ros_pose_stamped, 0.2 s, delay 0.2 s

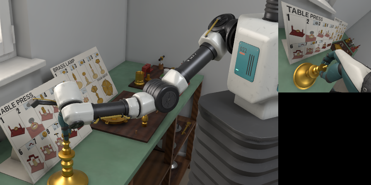R 571 -266 211, 0 0 -100, -29 -96 0, 21, tips 15 29 124, 24 66 125, 5 65 125, -10 43 56, -22 42 51. Base. Camera 817 721 834, -42 -81 -41, -89 44 5
pose: {position: {x: 0.5712, y: -0.2656, z: 0.2107}, orientation: {x: 0.989, y: -0.145, z: 0.000, w: 0.001}}
gripper: {position: 0.0212}
thumb: {thumb_x: 0.0146, thumb_y: 0.0292, thumb_z: 0.1241}
index: {index_x: 0.0237, index_y: 0.0662, index_z: 0.1252}
middle: {middle_x: 0.0051, middle_y: 0.0646, middle_z: 0.1251}
ring: {ring_x: -0.0099, ring_y: 0.0433, ring_z: 0.0557}
little: {little_x: -0.0223, little_y: 0.0416, little_z: 0.0505}
base: {forward: 0.0000, left: 0.0000, turn_left: 0.000}

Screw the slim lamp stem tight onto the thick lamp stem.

pose: {position: {x: 0.5723, y: -0.2665, z: 0.2108}, orientation: {x: 0.994, y: -0.108, z: -0.001, w: 0.001}}
gripper: {position: 0.0135}
thumb: {thumb_x: 0.0147, thumb_y: 0.0281, thumb_z: 0.1241}
index: {index_x: 0.0237, index_y: 0.0672, index_z: 0.1252}
middle: {middle_x: 0.0050, middle_y: 0.0655, middle_z: 0.1251}
ring: {ring_x: -0.0101, ring_y: 0.0426, ring_z: 0.0555}
little: {little_x: -0.0220, little_y: 0.0416, little_z: 0.0504}
